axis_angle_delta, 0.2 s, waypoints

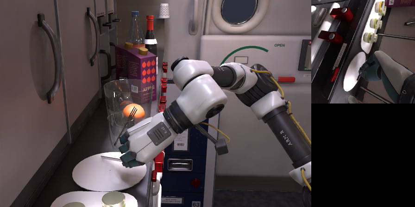R 419 -492 45, 6 -77 -64, 97 21 -16, 0, tips 15 41 124, 16 53 126, 6 45 63, -10 42 57, -22 42 51. Camera 783 -4 391, -64 -70 -33, -74 67 0

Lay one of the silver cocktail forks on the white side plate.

position: -0.4 0.2 -1.7; rotation: 0.76 0.64 -0.12 4.1; thumb: 0.2 0.6 -0.2; index: 0.1 -0.6 -0.2; middle: 0.0 0.0 0.0; ring: 0.0 0.0 0.0; little: 0.1 -0.1 0.1
